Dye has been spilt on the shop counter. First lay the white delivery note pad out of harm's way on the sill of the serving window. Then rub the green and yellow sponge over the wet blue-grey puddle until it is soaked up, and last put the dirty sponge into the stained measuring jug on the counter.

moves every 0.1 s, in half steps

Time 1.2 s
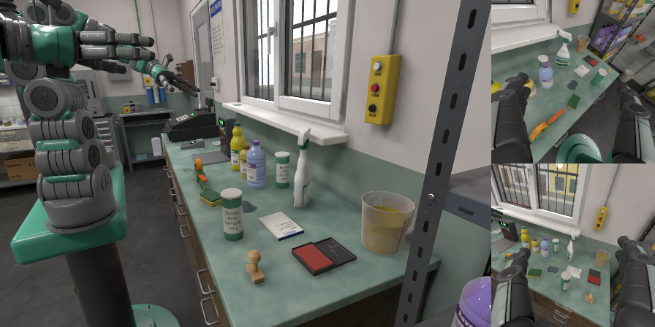C519 R443492384575516564566480427126t500425646i512574647m488574647e346459378 L440514504576549457459484410126t500575645i512426647m488426647e334447524

hold
Rt500498499i500503499m500503499
Rt500490494i500510495m500510495
Rt500481487i500520488m500520488
Rt500477483i500524484m500524484
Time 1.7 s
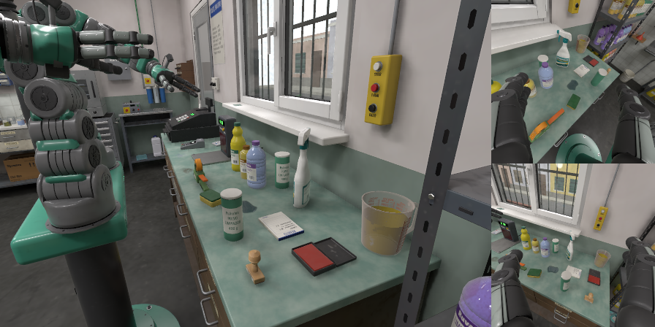C519 R443492384575516564566480427126t500412637i512587640m488587640e346459378 L440514504576549457459484410126t500575645i512426647m488426647e334447524

Rt500482485i500519486m500519486
Rt500490491
hold
hold
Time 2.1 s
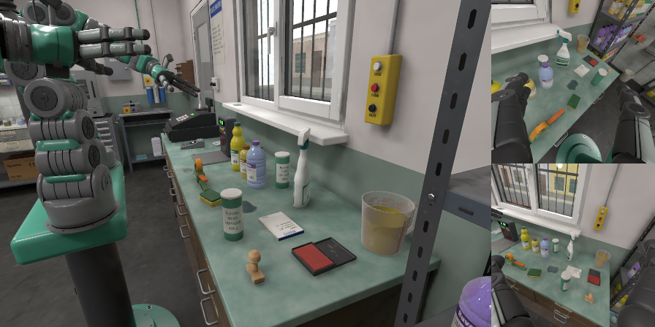C519 R443492384575516564566480427126t500398626i512600630m488600630e346459378 L440514504576549457459484410126t500575645i512426647m488426647e334447524

R502502499
R510506500495502507500
R520512502489502511500t500501501i500502499m500502499
R532520502482504516500
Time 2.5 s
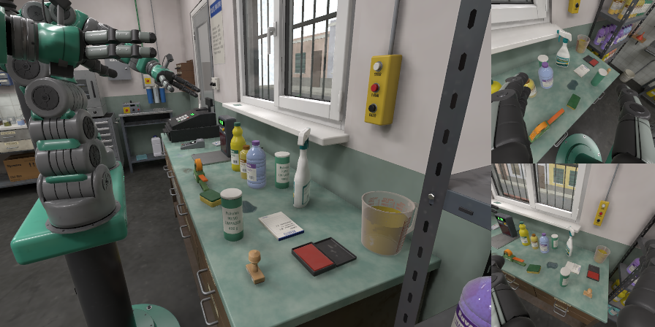C519 R446494384575524562566480428126t500398626i512601629m488601629e348456379 L440514504576549457459484410126t500575645i512426647m488426647e334447524

R540528502479506522500t500501500i500499500m500499500
R545530505476506524500t500501501i500499501m500499501
R549532504474508525500t500501502i500498501m500498501
R551534503474510525500
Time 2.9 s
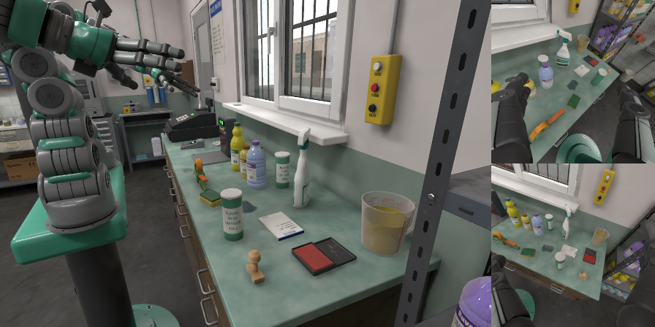C519 R456501384571547552566479428126t500399627i512600630m488600630e360447386 L440514504576549457459484410126t500575645i512426647m488426647e334447524

R551538506474510525500t500502502i500498501m500498501
R553540506471510525500t500504503i500497502m500497502
R554542511471510525500t500502502i500499501m500499501e586470567
R557544511473510524500e590478572
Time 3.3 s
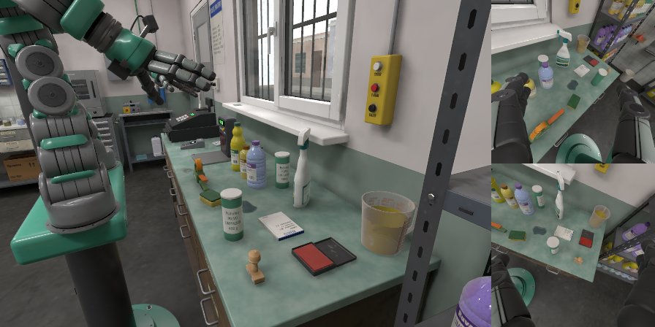C519 R467510385563569536566477429126t500402630i512597632m488597632e377440398 L440514504576549457459484410126t500575645i512426647m488426647e334447524

R558548513474512525500t500502501
R561554516474512525500i500498501m500498501
R563558519474512525500t500503502
R568566525476514524500i500501500m500501500
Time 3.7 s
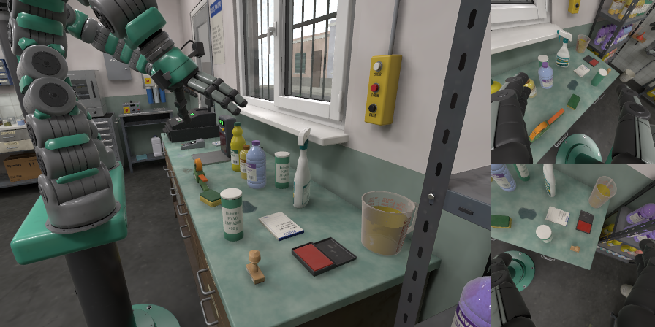C519 R480522389550585517565476428126t500405631i512596633m488596633e398439413 L440514504576549457459484410126t500575645i512426647m488426647e334447524

R572572527476514521500t500505504i500499501m500499501
R569578532479514519500t500502502i500496502m500496502
R567582536484512518500t500503503i500497501m500497501
R562584540490512513500i500497501m500497501
